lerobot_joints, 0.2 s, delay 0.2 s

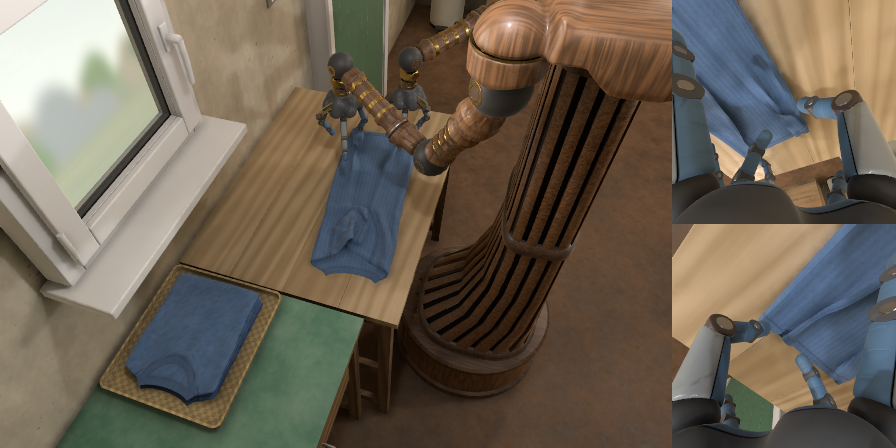R joints 94 60 -130 126 42 -81 42, 385 -339 850, 0 0 -100, 100 9 0, 60, tips 0 -40 179, 145 0 158, 0 40 179, -146 0 157. L joints -54 25 21 89 -7 -108 -128, 575 -169 926, 4 -8 -100, 94 34 1, 59, tips 0 39 179, 143 0 160, 0 -40 179, -146 0 157. Torso joints 502. Base. Camera 98 1173 2135, 24 -59 -77, -95 -31 -6
{"right_j1.pos": 93.7, "right_j2.pos": 59.5, "right_j3.pos": -130.1, "right_j4.pos": 125.6, "right_j5.pos": 41.7, "right_j6.pos": -80.8, "right_j7.pos": 42.3, "right_grip.pos": 31, "right_thumb_x.pos": 0.0, "right_thumb_y.pos": -39.7, "right_thumb_z.pos": 179.0, "right_index_x.pos": 145.5, "right_index_y.pos": 0.0, "right_index_z.pos": 158.1, "right_middle_x.pos": 0.2, "right_middle_y.pos": 39.7, "right_middle_z.pos": 178.6, "right_ring_x.pos": -146.4, "right_ring_y.pos": 0.0, "right_ring_z.pos": 157.2, "left_j1.pos": -54.3, "left_j2.pos": 25.2, "left_j3.pos": 21.4, "left_j4.pos": 88.8, "left_j5.pos": -6.8, "left_j6.pos": -107.9, "left_j7.pos": -128.4, "left_grip.pos": 30, "left_thumb_x.pos": 0.0, "left_thumb_y.pos": 39.2, "left_thumb_z.pos": 178.6, "left_index_x.pos": 143.4, "left_index_y.pos": 0.1, "left_index_z.pos": 159.9, "left_middle_x.pos": 0.4, "left_middle_y.pos": -39.8, "left_middle_z.pos": 178.6, "left_ring_x.pos": -146.4, "left_ring_y.pos": 0.0, "left_ring_z.pos": 157.2, "t1.pos": 501.6, "forward.pos": 0.0, "left.pos": 0.0, "turn_left.pos": 0.0}

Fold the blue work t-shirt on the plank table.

{"right_j1.pos": 93.7, "right_j2.pos": 59.6, "right_j3.pos": -130.0, "right_j4.pos": 125.7, "right_j5.pos": 41.7, "right_j6.pos": -80.9, "right_j7.pos": 42.3, "right_grip.pos": 31, "right_thumb_x.pos": 0.0, "right_thumb_y.pos": -39.3, "right_thumb_z.pos": 179.0, "right_index_x.pos": 145.0, "right_index_y.pos": 0.0, "right_index_z.pos": 158.7, "right_middle_x.pos": 0.2, "right_middle_y.pos": 39.8, "right_middle_z.pos": 178.5, "right_ring_x.pos": -146.5, "right_ring_y.pos": 0.0, "right_ring_z.pos": 157.0, "left_j1.pos": -47.0, "left_j2.pos": 27.9, "left_j3.pos": 8.2, "left_j4.pos": 85.5, "left_j5.pos": 0.1, "left_j6.pos": -105.8, "left_j7.pos": -125.6, "left_grip.pos": 30, "left_thumb_x.pos": 0.0, "left_thumb_y.pos": 39.3, "left_thumb_z.pos": 178.6, "left_index_x.pos": 147.1, "left_index_y.pos": 0.1, "left_index_z.pos": 156.3, "left_middle_x.pos": 0.4, "left_middle_y.pos": -39.6, "left_middle_z.pos": 178.2, "left_ring_x.pos": -146.3, "left_ring_y.pos": 0.0, "left_ring_z.pos": 157.3, "t1.pos": 500.7, "forward.pos": 0.1, "left.pos": 0.0, "turn_left.pos": 0.0}
